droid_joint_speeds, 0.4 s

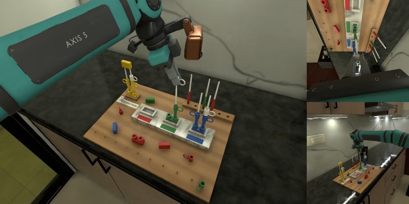R joints 21 8 81 -22 81 69, 700 -338 250, 1 -41 -91, 100 3 -1, 14. Camera 286 -381 587, 66 19 -72, 22 -97 -6

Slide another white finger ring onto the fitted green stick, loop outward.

[0.00, -0.01, 0.17, -0.01, -0.15, 0.06, 1.00]
